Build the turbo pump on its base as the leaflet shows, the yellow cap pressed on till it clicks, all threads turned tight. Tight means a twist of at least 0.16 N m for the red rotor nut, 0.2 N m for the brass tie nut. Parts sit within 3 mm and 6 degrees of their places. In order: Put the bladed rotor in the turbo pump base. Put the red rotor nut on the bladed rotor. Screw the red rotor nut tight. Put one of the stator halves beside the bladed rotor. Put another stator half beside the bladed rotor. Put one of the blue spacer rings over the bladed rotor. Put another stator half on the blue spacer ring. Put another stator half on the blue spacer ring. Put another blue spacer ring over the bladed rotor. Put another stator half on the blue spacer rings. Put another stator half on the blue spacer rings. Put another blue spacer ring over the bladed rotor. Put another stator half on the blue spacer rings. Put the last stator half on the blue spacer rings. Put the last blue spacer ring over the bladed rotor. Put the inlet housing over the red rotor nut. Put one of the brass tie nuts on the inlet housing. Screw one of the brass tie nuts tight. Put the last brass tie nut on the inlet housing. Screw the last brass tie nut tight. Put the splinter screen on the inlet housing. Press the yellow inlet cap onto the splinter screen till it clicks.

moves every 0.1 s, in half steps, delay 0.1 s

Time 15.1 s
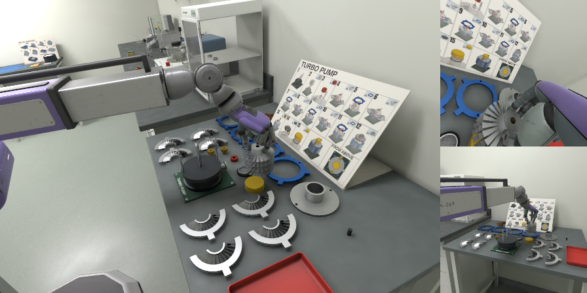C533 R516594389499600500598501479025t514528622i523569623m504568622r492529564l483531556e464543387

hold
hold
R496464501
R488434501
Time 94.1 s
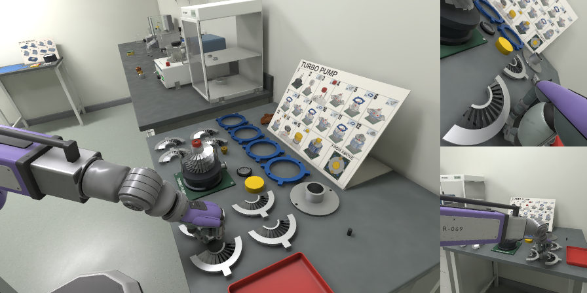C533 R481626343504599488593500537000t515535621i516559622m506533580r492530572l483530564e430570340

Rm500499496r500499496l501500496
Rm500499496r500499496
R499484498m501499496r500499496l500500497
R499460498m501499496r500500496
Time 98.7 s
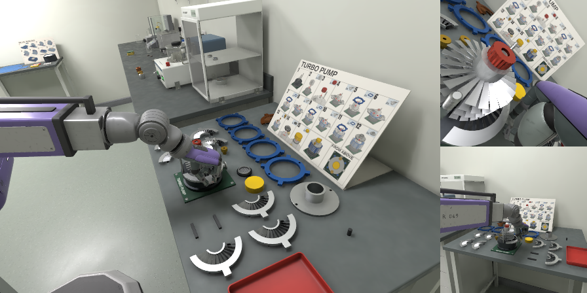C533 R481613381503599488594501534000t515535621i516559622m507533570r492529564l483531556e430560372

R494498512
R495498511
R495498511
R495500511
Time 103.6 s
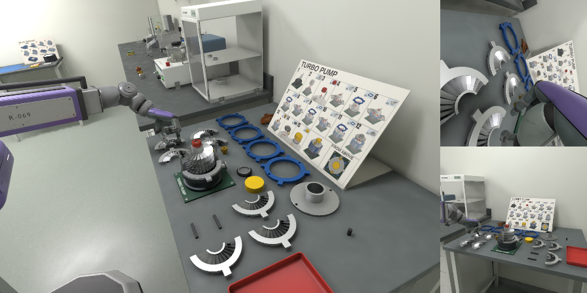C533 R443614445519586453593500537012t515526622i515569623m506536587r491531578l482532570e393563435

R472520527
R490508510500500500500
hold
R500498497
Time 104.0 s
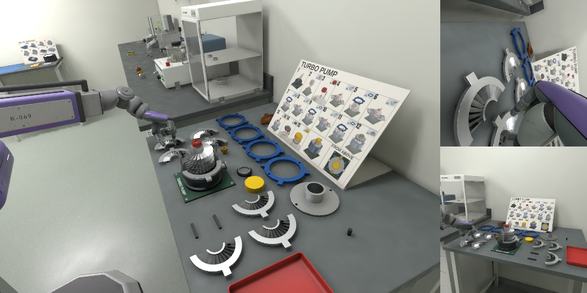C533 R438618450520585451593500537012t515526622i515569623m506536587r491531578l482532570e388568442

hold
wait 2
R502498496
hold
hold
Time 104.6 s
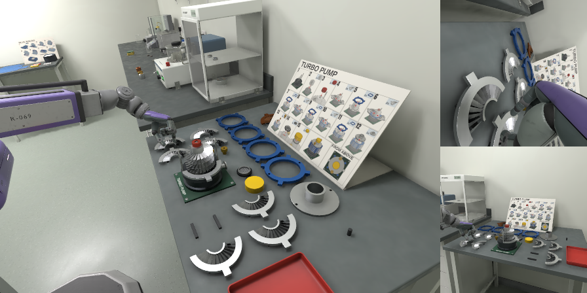C533 R438618450520585451593500537012t515526622i515569623m506536587r491531578l482532570e388568442

hold
R500516497
R500532497t500501500i500498500
R500540497
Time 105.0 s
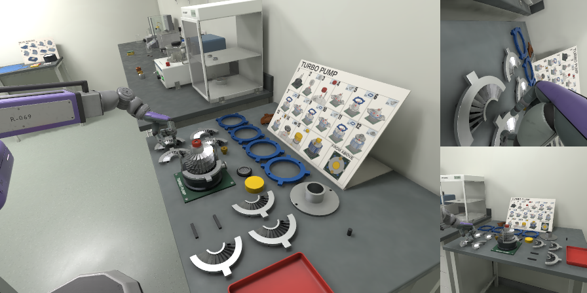C533 R438620450520585451593500537012t515526622i515569623m506536587r491531578l482532570e388569442

R499534498t501512497i502487498m500499498r500500498l501500499
R499522498t500501500i500498500m499500500r500500499l500500501
Rt500503499i500496499m500500501
Rt499497501i499504500
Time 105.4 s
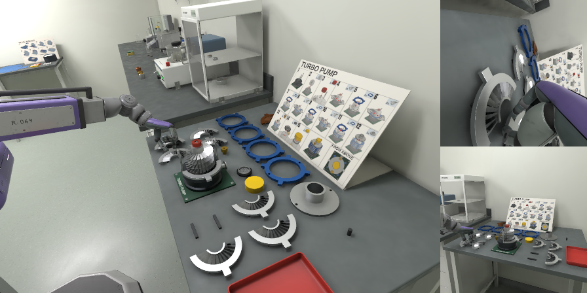C533 R438626450520585451593500537003t515531621i516563622m506536586r491531578l482532570e388574442

Ri500499500
Rt500502501i500502501
Rt500504500
Rt500505500i500499500
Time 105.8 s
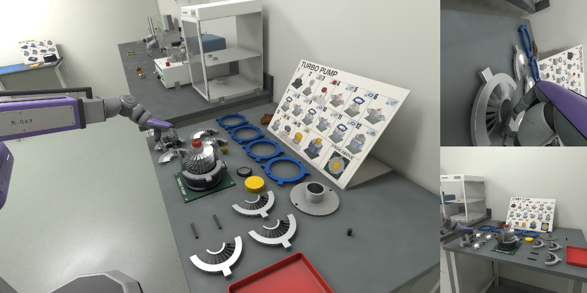C533 R438626450520585451593500537004t515531622i516564622m506536587r491531578l481532570e388574442

Rt500505500i501496499
Ri501495499
Rt500500499i500499500
Rt502516493i502484496m500499497r500499498l501500499
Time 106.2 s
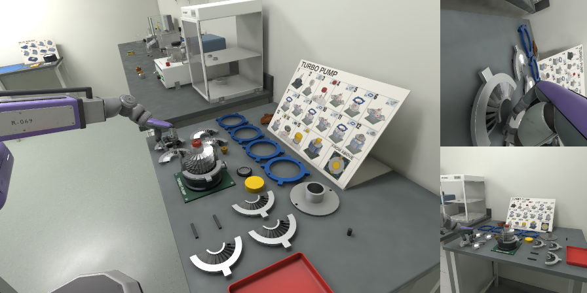C533 R438626450520585451593500537000t515534622i516563622m506536587r491531578l481532570e388574442

Rt504531483i505468487m500498496r500499496l502499496
Rt507540475i509458477m500498496
Rt506538476m500498496r500499496l502500496
Rt506540475i508458477m500498496r500499496l502500496
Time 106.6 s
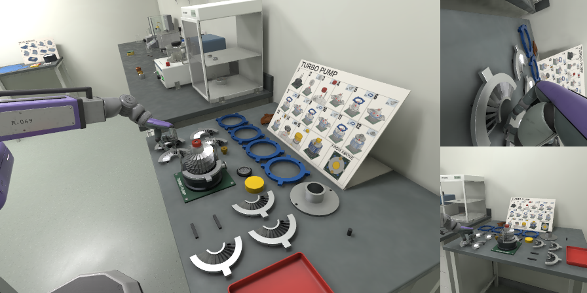C533 R438626450520585451593500537000t515536621i516560622m506534583r492530575l483531567e388574442

Rt507541474i509459477m500498496r500499496l501500496
Rm500499496r500499496l501499496
Rt507540474m500499496r500499496l501499496
Rm501499496r500499496l501500496
R500486497m501499496r500499496
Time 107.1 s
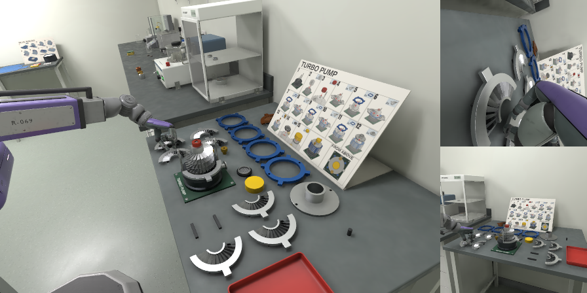C533 R438626450520585451593500537000t515537621i516561622m506532577r492529569l484530560e388574442

R500464497m500499496r500500496
R500444497
R500432497m500500497r500500497l500500499
R504426495
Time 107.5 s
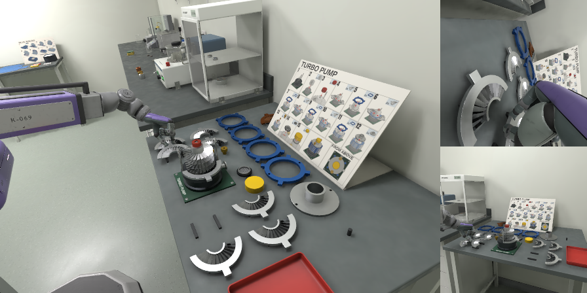C533 R438619449520585451593500537000t515537621i516561622m507531573r492529566l484531557e388570442

R510424490
R523426481m500501498r500501497
R537430469
R552440456
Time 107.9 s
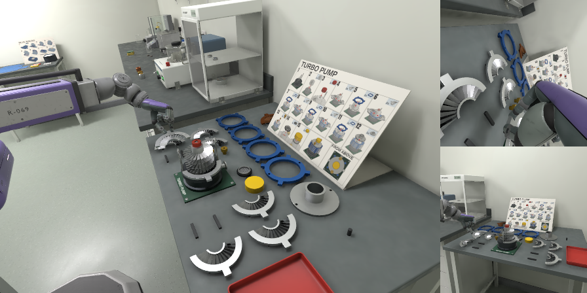C533 R441604447519585451593500537000t515537621i516561622m507532571r492529564l483531556e389558440

R564452445
R571476441
R572506439
R557532453
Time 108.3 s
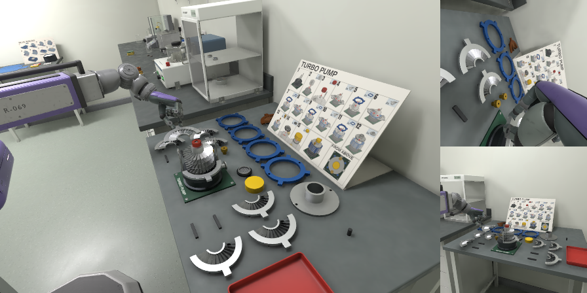C533 R454597437519585451593500537000t515537621i516561622m507532570r492529564l483531556e399551433

R532548473
R510542490
R502522496500500497500
hold
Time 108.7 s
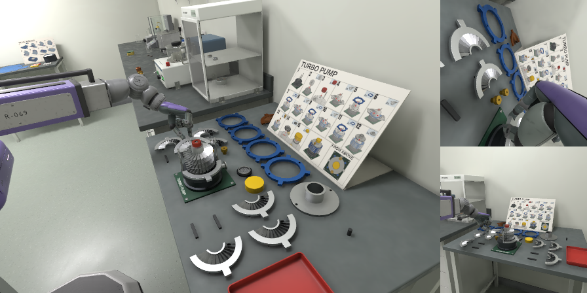C533 R460605432519585451593500537000t515537621i516561622m507532570r492529564l483531556e406557428

hold
hold
R501510492
R505520487
R506528484
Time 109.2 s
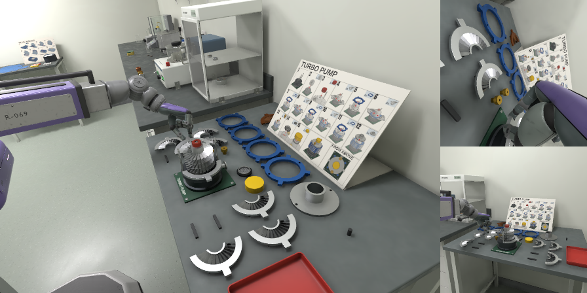C533 R460606432520585451593499537000t515537621i516561622m507532570r492529564l483531556e406558428

R504528485499500498500
R503526490
R501524494
R500514497
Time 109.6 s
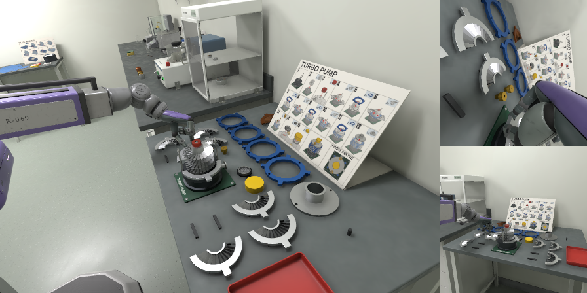C533 R461611430521585451593499537000t515537621i516561622m507532570r492529564l483531556e406563426

hold
hold
hold
R501498494
R501500492
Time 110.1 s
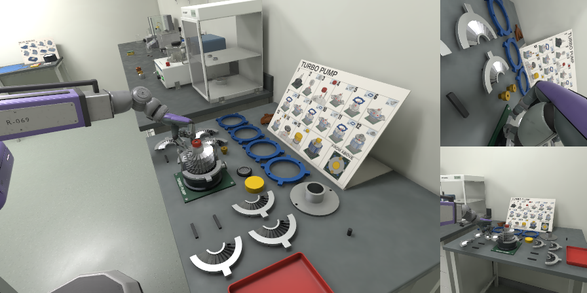C533 R461613429521584451593499537000t515537621i516561622m507532570r492529564l483531556e406565426

R504500488501500502500
R505498487
R505498487
R504498488
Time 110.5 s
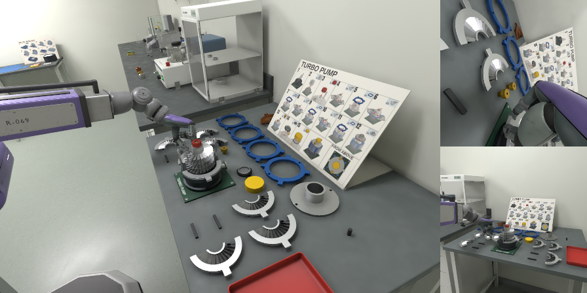C533 R462613427520585451593499537000t515537621i516561622m507532570r492529564l483531556e407565424

R504498488
R504498485
R504498485
R504498485
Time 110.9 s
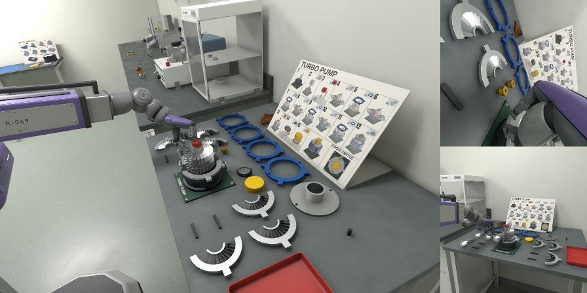C533 R463613425520585451593499537000t515537621i516561622m507532570r492529564l483531556e408564422

R504498488
R504500488
R504500488
R505498487
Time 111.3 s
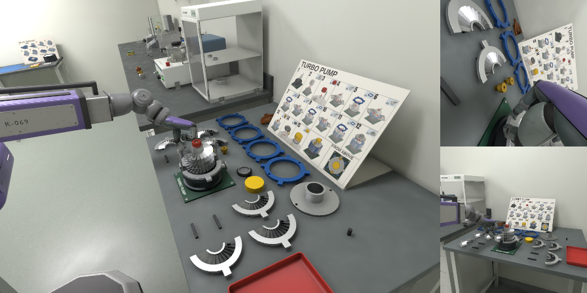C533 R464613423520585451593499537000t515537621i516561622m507532570r492529564l483531556e408564420

R505498487
R505498487
R504498485
R504498485
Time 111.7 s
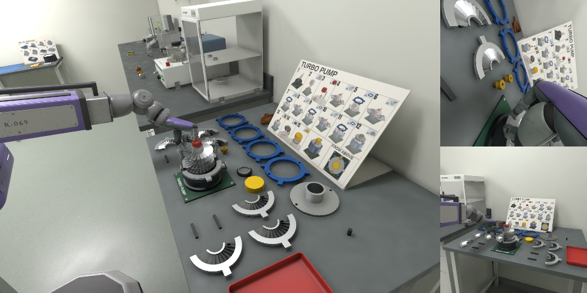C533 R465613421520585451593499537000t515537621i516561622m507532570r492529564l483531556e409564419

R504498488
R503500490
hold
hold
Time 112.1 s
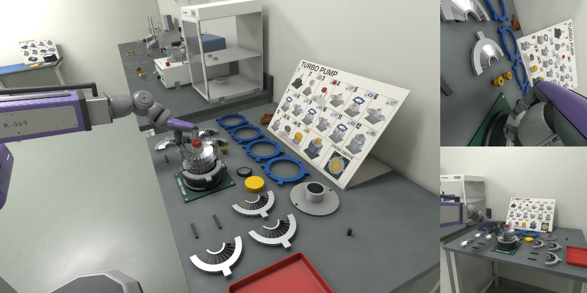C533 R465613418520585451593499537000t515537621i516561622m507532570r492529564l483531556e410564417

hold
R499498498t504524489i505475491r500500499
Rt500502499i500498499r500500499
R500498500t500499500i500501500r499500500
Rr499500500
Rt500499500r500500499
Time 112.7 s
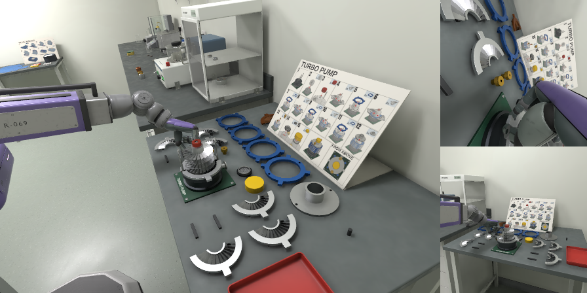C533 R465613419520585451593499537000t515535621i516563622m507532570r492529564l483531556e410564417

Ri500500501r500500499
Rt500496499i499503500
Rt500491500i499508501m500501508r500500503l500499505
Rm500501506r499501510l500500508
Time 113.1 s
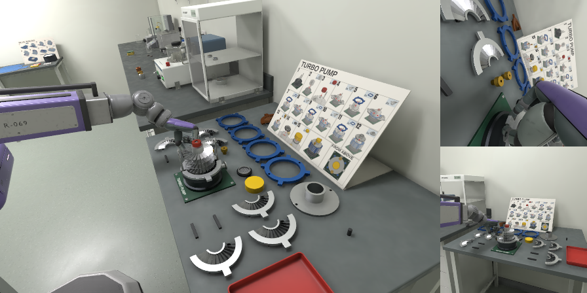C533 R465613419520585451593499537002t515532621i515565623m507532570r492529564l483531556e410564417

Rt500495501i500503500m499502511l500500508
R497496502m499502506l500502508
R491484516m499502506r500501503
R488466528t500501500m500501503r500501503l500501505
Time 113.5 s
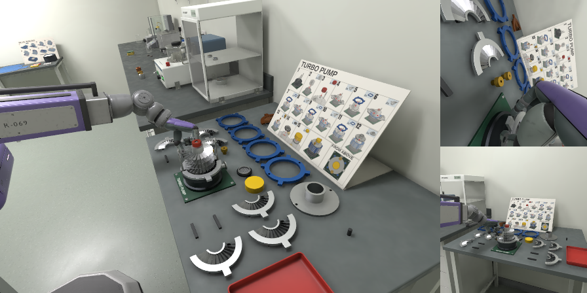C533 R465613419520585451593499537012t515525622i515569623m506534581r491530575l483531566e410564417

R489436522m500501503r500501503l500501502
R500414507t500497500i500503500m500501503l500501502
R518402497503502500500t500493500i500507500m500501503l500501502
R541412493507502503500t500490500i500510500
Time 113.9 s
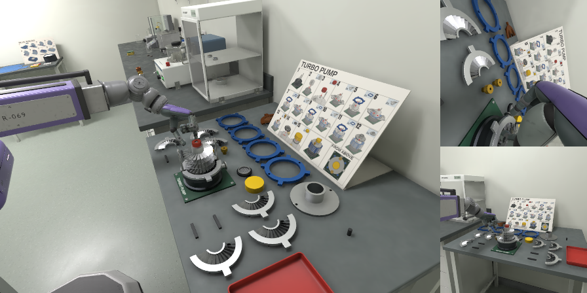C533 R464603423520585451593499537012t515526622i515570623m506536584r491531578l482532569e408556420

R575446489511502505500t500489500i500511500
R603480484515502507500t500489500i500511500
R618506483517502507500t500489500i500511499
R621518481517502507500t500488500i500510499
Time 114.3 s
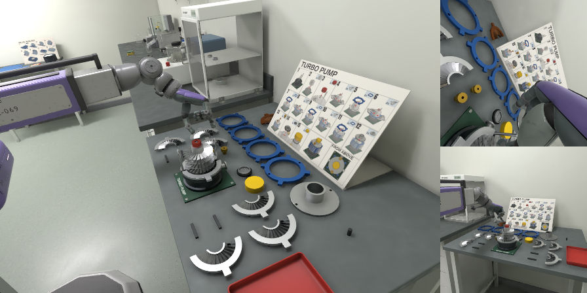C533 R479591421516589458594500535034t515511622i515585623m506536586r491531579l482532570e422545418

R621524481517504507500t500488500i500510498
R623526480519504506500t500488500i500510498
R621526481519502506500t500489500i500510497
R619528478519502506500t500491500i500508498
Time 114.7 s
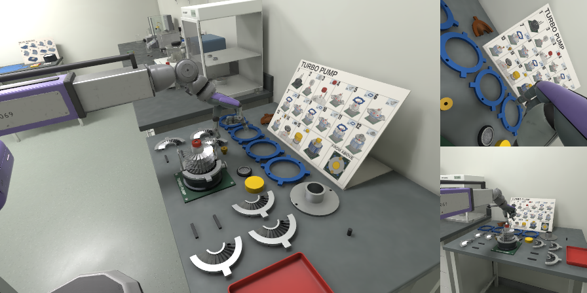C533 R500596419510594467594502533052t515499622i515596621m506536586r491531579l482532570e447546413

R617532472522502507500t500495500
R612538461522502507500
R603546445522502507500
R591552434522504507500
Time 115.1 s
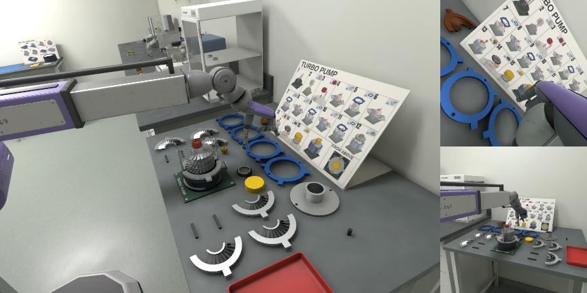C533 R523602414504598480595503532065t515490622i515603619m506536586r491531579l482532570e472550405

R576558420522504507500
R562558415519502506500
R545552422516502506500
R529538440512502504500
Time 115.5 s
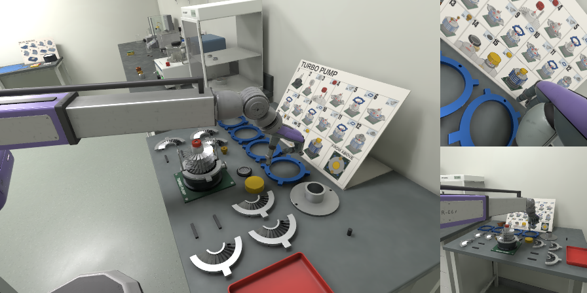C533 R541615399498600494595504531065t515490622i515603619m506536586r491531579l482532570e490560388

R512522465
hold
R499498498
hold
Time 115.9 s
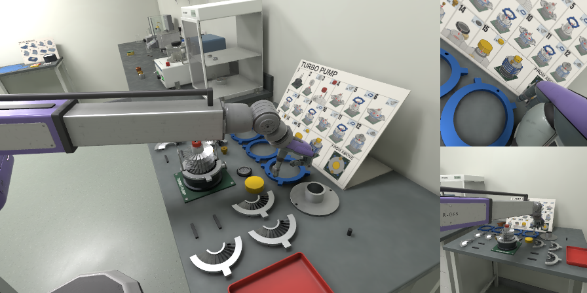C533 R543619393496600499595504530065t515490622i515603619m506536586r491531579l482532570e495565379

hold
hold
hold
R496496501
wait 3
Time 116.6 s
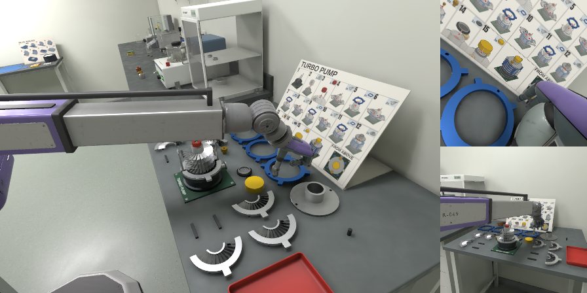C533 R543619393497600498595504530065t515490622i515603619m506536586r491531579l482532570e494564379

hold
Rt500496499i501506497m499505506r500501501l500500501
Rt499486496i503515493m498523521r498507513l499501507
Rt499479490i505522485m497562528r494544536l493523528
Rt499479486i504518486m498581514r495576530l487560529
Rt500485487i503512488m500566498r498585507l486583502
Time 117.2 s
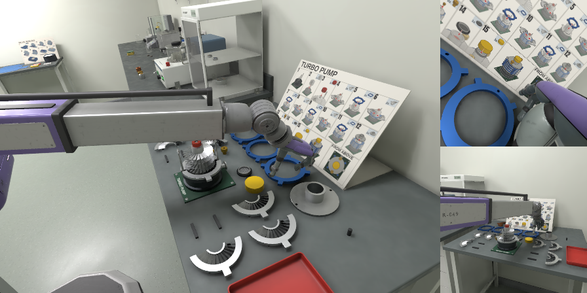C533 R543619393497600498595504530093t514474617i519621609m504576614r488554607l478543590e494564379

Ri502506492m501538487r501557490l493566483
Rt501497496i501503496m501517491l498533480
Rt501499498r501512492l501510489
R497498500t501501500i500499502m500499502r500502500l502500501
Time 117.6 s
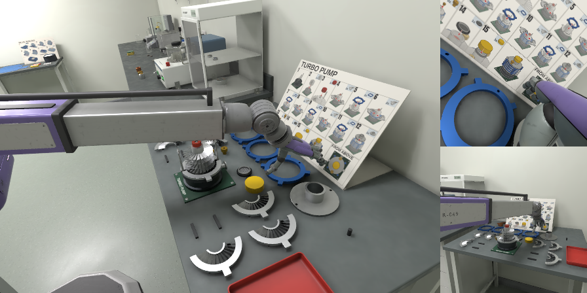C533 R543619393497600498595504530093t515463606i521630599m504631604r487626604l468620583e494564379

R498502501t500505503i500495505m500493506r500496504l503495506
R498508501t500509506i500491508m500490509r500490509
R499516498t500509508i500489509m500489509r500494505l502496505
R499522498502498499500t500512508i500489509m500495504r500495504l501495505
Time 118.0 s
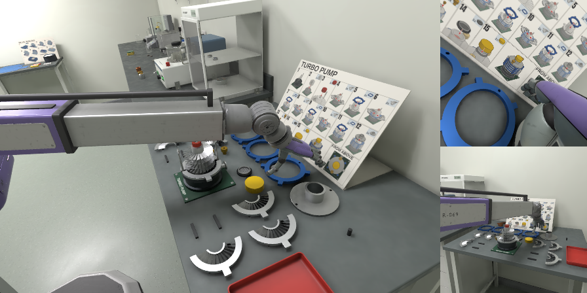C533 R543620393496600498595504530093t515469609i521623605m504624611r488623608l471616587e495565380

R499532498t500510506i500489508m500495504r500494504l501493507
R497536500t500511505i500489507m500494504r500491506l500491507
R497526500i500495503m500490506r500489507l500496504
Rt500505502i500496503m500494504r500495503l500496503
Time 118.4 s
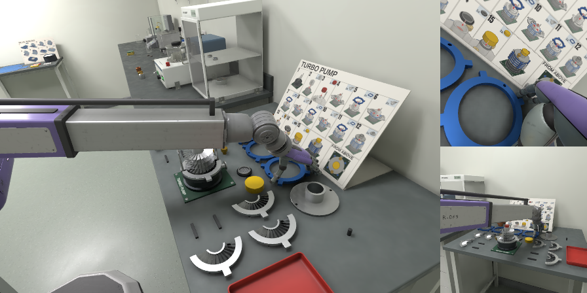C533 R543626393497600499595503531093t516482619i521610615m504615617r488614614l471607595e495571379

Rt500504502i500497502m500495503r500495503
Rt500502501i500498501m500499500r500496502l500496502
Rt500512503i500492502m500494501
Rt502530503i500484503m500490501
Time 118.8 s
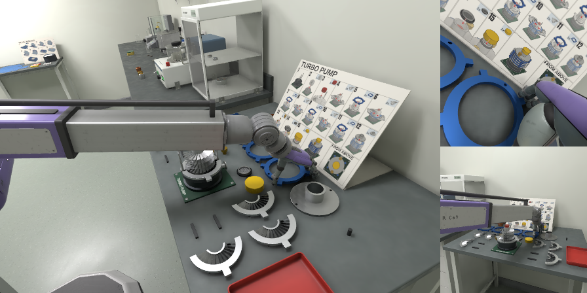C533 R543627393497600499595503531093t515487620i521607617m504612619r488607618l472603597e495572379

Rt503540502i499479504m500486502
hold
Rt503541499i498473506m501483504r500497501l500498502
Rr500495501l500497503
Ri498472506
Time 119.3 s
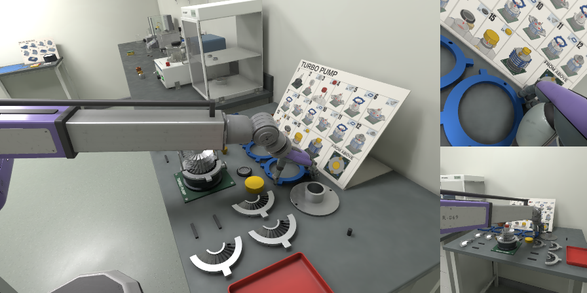C533 R543627393497600499595503531093t515492622i522606617m503609620r488606619l471602597e495572379

Rt502541498
hold
R497484500
R497458500
